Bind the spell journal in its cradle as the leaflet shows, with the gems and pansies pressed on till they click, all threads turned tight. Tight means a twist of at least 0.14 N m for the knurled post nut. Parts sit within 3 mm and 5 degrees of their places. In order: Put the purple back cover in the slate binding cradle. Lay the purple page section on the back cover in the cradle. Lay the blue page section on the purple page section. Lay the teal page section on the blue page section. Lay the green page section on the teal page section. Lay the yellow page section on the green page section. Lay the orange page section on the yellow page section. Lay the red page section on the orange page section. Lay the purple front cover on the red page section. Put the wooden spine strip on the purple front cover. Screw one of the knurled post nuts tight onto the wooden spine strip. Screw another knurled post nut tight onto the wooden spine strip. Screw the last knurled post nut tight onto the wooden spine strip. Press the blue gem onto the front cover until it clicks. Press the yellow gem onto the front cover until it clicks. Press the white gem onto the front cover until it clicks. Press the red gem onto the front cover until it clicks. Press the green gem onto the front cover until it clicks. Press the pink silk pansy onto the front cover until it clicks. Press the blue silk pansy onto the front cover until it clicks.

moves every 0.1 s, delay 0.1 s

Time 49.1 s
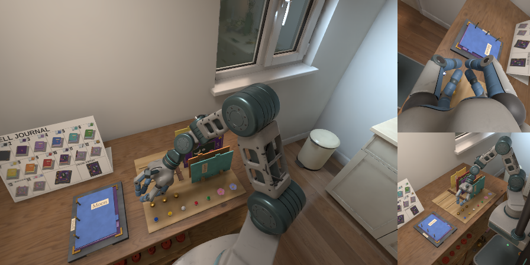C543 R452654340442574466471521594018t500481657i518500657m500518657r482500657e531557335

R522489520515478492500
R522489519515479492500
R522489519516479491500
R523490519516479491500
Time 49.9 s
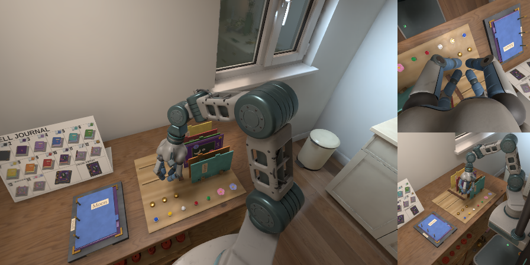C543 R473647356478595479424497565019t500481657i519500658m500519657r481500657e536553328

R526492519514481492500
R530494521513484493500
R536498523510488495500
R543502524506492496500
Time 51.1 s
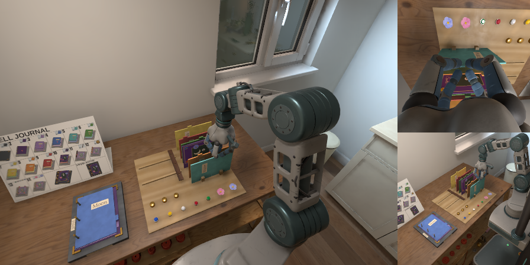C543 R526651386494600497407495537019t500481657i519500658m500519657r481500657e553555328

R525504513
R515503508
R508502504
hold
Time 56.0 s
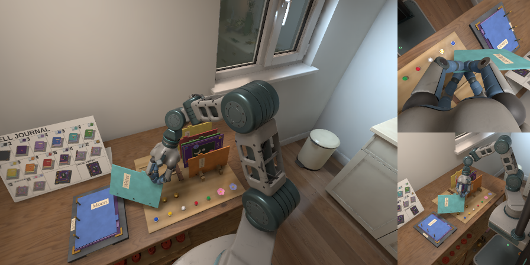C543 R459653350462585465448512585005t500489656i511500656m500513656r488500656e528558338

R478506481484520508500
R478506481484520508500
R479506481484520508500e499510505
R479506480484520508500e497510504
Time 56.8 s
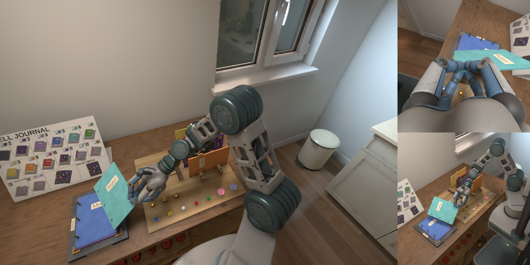C543 R441657334428559464491544589005t500489656i511500656m500513656r488500656e523562342

R476511481486516510500
R474515483487512512500t500519487i467501474m499466474r532501476
R474519486489508514500i467501474m499466474r532501477
R474520488492505515500i467501474m499466474r532501477
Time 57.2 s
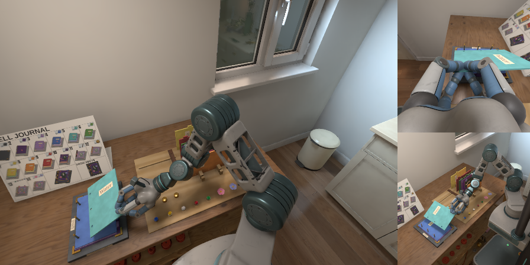C543 R428662325413539469500562578005t500488655i511500656m500512656r488500656e507576347

R478519491494502514500t500519488i467501474m499466474r531501477
R482516494496501512500i467501474m499466474r531501477
R489511497497501509500i467501474m499466474r531501477
R494507498499501506500i467501474m499466474r531501477
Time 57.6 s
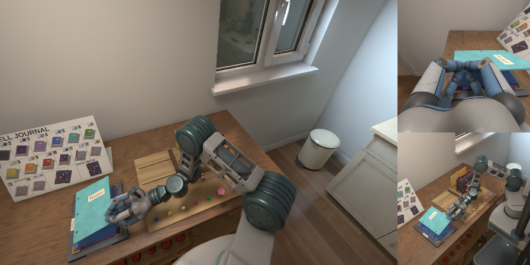C543 R420668321408522468491567573005t500488655i511500656m500512656r488500656e498596351

R498503499i467501474m499466474r531501477
R499501500i467501474m499466474r531501477e506504496
Ri467501474m499466474r531501477
Ri467501474m499466474r531501477
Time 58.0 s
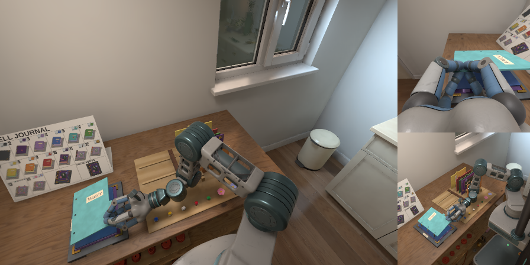C543 R419669321407520469490567573005t500488655i511500656m500512656r488500656e498599351

Ri467501474m499466474r531501477
R498502501500501501500i467501474m499466474r531501477
R494504499i467501474m499466474r531501477
R493506499501501501500i467501474m499466474r531501477
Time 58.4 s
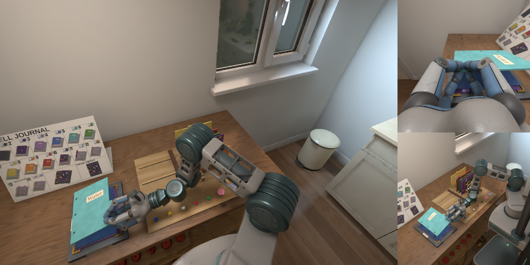C543 R419670321407519469490567573005t500488655i511500656m500512656r488500656e498599350

R495506499i467501474m499466474r531502477
R499505500i467501474m499466474r531502477
R500506500500500501500i467502474m499466474r531502477
R500508500500500500500i467502474m499466474r531502477
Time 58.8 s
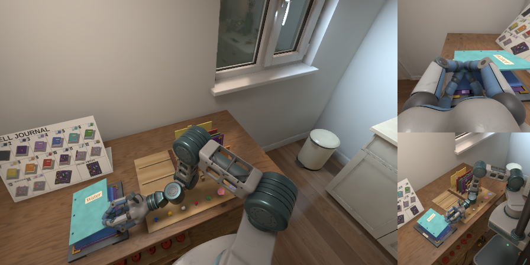C543 R417672321407519470490567574005t500488655i511500656m500512656r488500656e496602350

R500509500501500499500i467502474m499466474r531502477
R499511500501500497500i467502474m499466474r531502477
R499513500502500496500i467502474m499466474r531502477
R499515500502500496500i467502474m499466474r531502477
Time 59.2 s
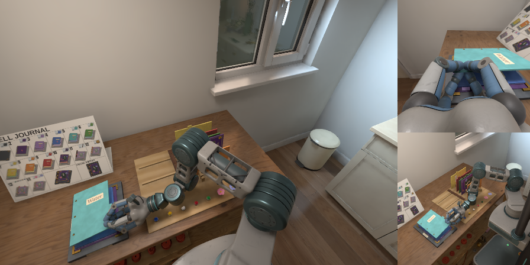C543 R417677321407522470492566575005t500489655i511500656m500513656r488500656e495605350

R500515500502500497500i467502474m499466473r532502476
R501512500i467502474m499466473r532502476
Ri467502475m499465473r532502476
R500504500i467502475m499465473r532502476
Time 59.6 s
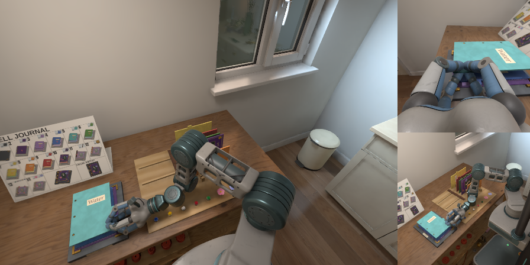C543 R417681321408524470493566575006t500489655i511500656m500513657r487500656e494607351

Rt500518489i467502475m499465473r533502476
Ri467502475m499465473r533502476
Ri467502475m499465473r533502476e506493493
R500497500i467502475m499465473r533502475e506489493
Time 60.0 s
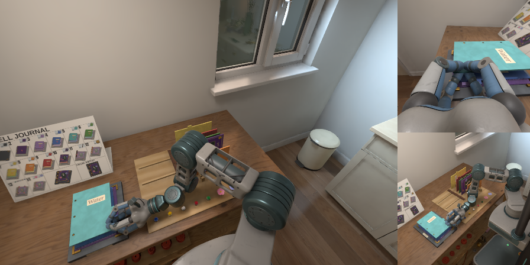C543 R417681321407523470492566575006t500489655i511500656m500513657r487500656e494608351

R501492500i468502475m498465473r533502475e505484493
R500489500i468502475m498465473r533502475
R500488500i468502475m498465473r533502475
R500487500500500501500i468502475m498465473r532502475
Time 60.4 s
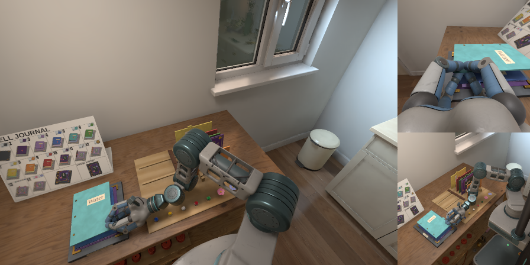C543 R417678321408525470493565576005t500489655i511500656m500513657r488500656e496604349

R500487500499500502500i468502475m498465473r532502475
R500488500499500502500i468502475m498465473r532502476
R500489501499500503500i467502475m498465473r532502476
R501491501499500503500i467502475m498466473r532502476
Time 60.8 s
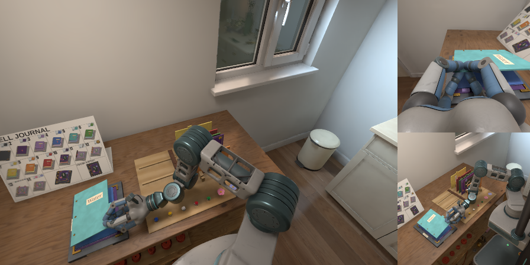C543 R417673321407522470491566575005t500488655i511500656m500512656r488500656e498601349

R500494500499500503500i467502475m498466473r532502476
R499496499i467502475m498466473r532502476
R500498500i467502475m498466473r532502476
R500498500500500501500i467502475m498466473r532502476
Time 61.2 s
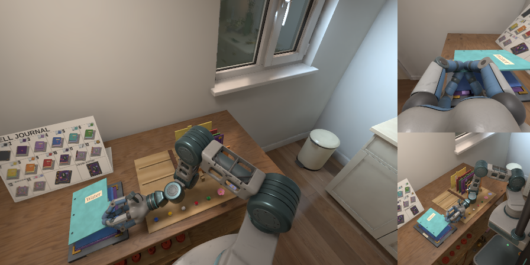C543 R417671321407519470490566574005t500488655i511500656m500512656r488500656e498601349

Ri467502474m498466473r532502476
Ri467502474m498466473r532502476
Ri467502475m498466473r532502476
Ri467502475m498466473r532502476
R500501500i467502475m498466473r532502476
R500502500500500499500i467502475m498466473r532502476
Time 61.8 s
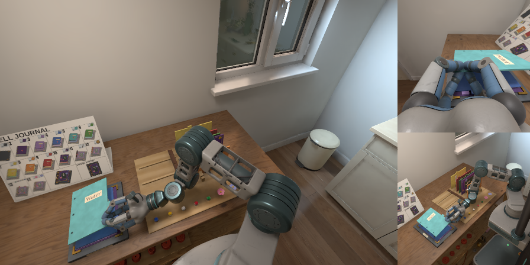C543 R417671321407519470490567574005t500488655i511500656m500512656r488500656e498601349

R500503499i467502475m498465473r532502476
Ri467502475m498465473r532502476
Ri467502475m498465473r532502476
R500500500i467502475m498465473r532502476
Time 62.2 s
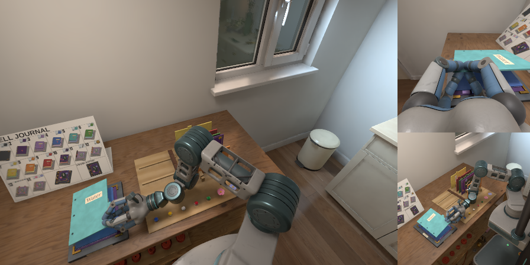C543 R417672321407520470490567574005t500488655i511500656m500512656r488500656e498601349

Ri467502475m498465473r532502476
Ri467502475m498465473r532502476
Ri467502475m498465473r532502476
Ri467502475m498465473r532502476
R501503500500499499500t499518490i467502475m498465473r532502476
R501506500501499499500i467502475m498465473r532502476
R500508501501500499500i467502475m498465473r532502476
R499510500501500498500i467502474m498465472r532502475
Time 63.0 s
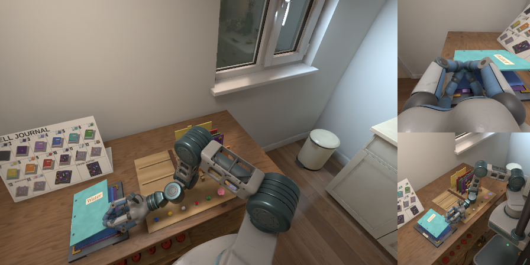C543 R417674321407521469491566574005t500488656i511500656m500512656r488500656e497602349

R499512500501500496500i467502474m498465472r532502475
R499514500502500495500i467502475m498465473r532502476
R501515500502500496500i467502475m498465473r532502476
R502514500i467502475m498465473r532502476
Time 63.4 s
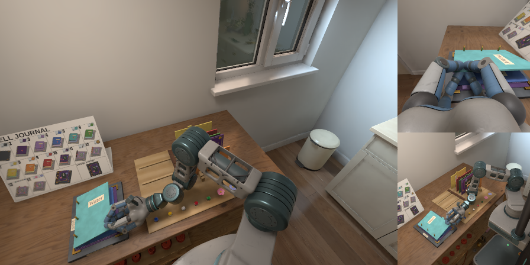C543 R417679321409527469494565575005t500488656i511500656m500512656r488500656e496602349

R502509501i467502474m498465472r532502475
Ri467502474m498465472r532502475
Ri467502474m498465472r532502475
Ri467502474m498465472r532502475
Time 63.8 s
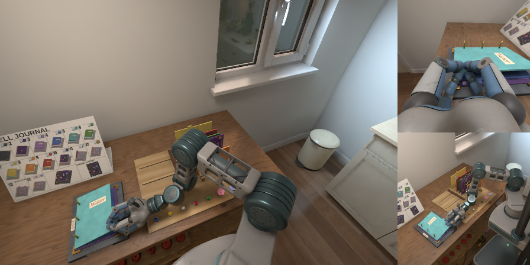C543 R417682321409527470494565576007t500488656i512500657m500513657r487500656e495605350

Ri467502474m498465472r532502475
Rt500509495i482501489m499481488r518501489
Rt500499500i501500500m500500501r500500501
Rt500498500i502500500m500502500r498500500
Rt500496500i504500500m500504500r496500500
Rt500492500i509500500m500508499r492500499
Rt500490501i511500500m500509500r490500500
Rm500508500r491500501
Rt500497501i504500500m500506500r496500501
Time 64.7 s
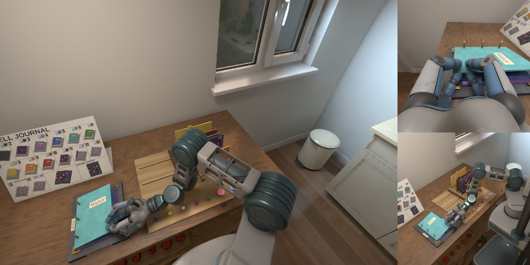C543 R418682321409528470495565576025t500478657i522500657m500522657r478500656e495605350

R507499502i501500501r500500501
R518496507500500499500m500502500
R526486510501500496500t500505500i496500500m500502500r504500500
R526471509504500492500i495500500r501500500
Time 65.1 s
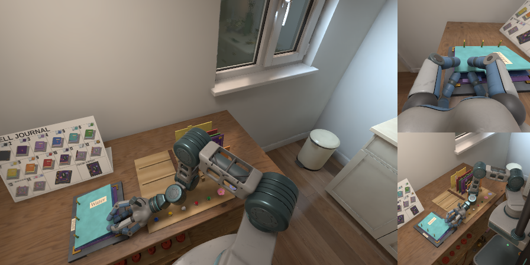C543 R422681323409529470496565576031t500477657i524500658m500527657r476500658e500601351

R523460506506499488500t500503499i495500498m500495499r506500498
R522457507507497486500t500510495i483500492m500481493r517500492e534423475
R522463512509494487500t500500501i499500500m500497500r503500500
R521471519511490488500t500498502m500499502
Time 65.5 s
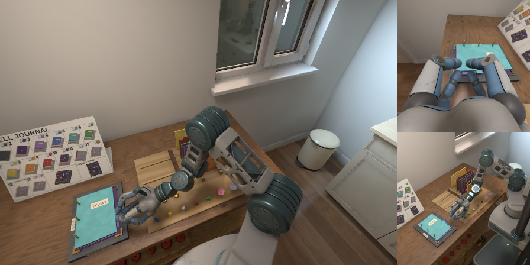C543 R431668325414543471503559580021t500483656i517500655m500522656r482500655e509578346

R519479525513485490500i507500504m500503504
R518485530514481492500t500499500m500501501
R519489532515479492500m500498501
R518490533515479493500
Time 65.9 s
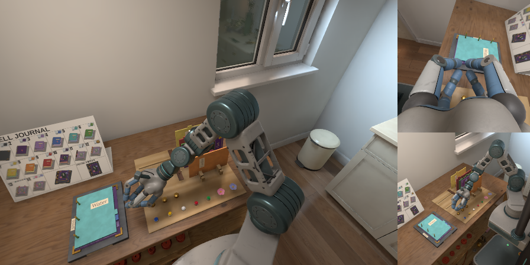C543 R440658335427559466494544589021t500481658i518500657m500520657r482500657e522564342

R517489533515479493500t500499500m500499500
R518489533515479493500
R518489532515479492500
R518490532515479493500
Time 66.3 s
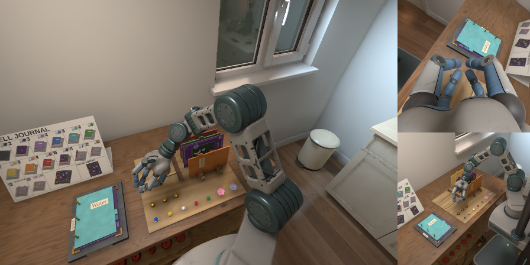C543 R448654348444573461470526592019t500481657i519500657m500519657r481500657e525563344

R517490531515479493500
R518490532515479493500
R518490531515479493500
R518490532515479492500
